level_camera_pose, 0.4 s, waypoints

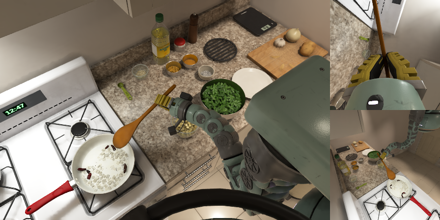R -30 711 500, -80 26 55, -41 -90 -17, 5. Camera 935, -2 84 55, 100 2 0
R492678375420526555459410483005

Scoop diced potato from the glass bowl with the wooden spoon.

R516670378427529561450416481000
